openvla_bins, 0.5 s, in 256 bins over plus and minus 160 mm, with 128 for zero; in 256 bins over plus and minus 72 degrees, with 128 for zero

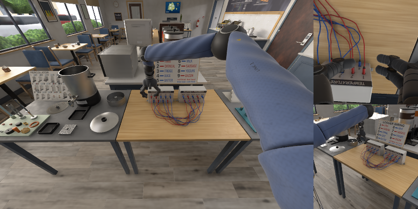R -53 -74 938, 0 71 71, -100 1 -1, 48, tips 0 -35 162, 15 35 166, -15 35 166. Base. Camera 710, 0 -77 -64

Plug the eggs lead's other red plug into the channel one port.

128 123 74 128 128 128 160 128 114 134 128 140 132 128 140 132 128 128 128
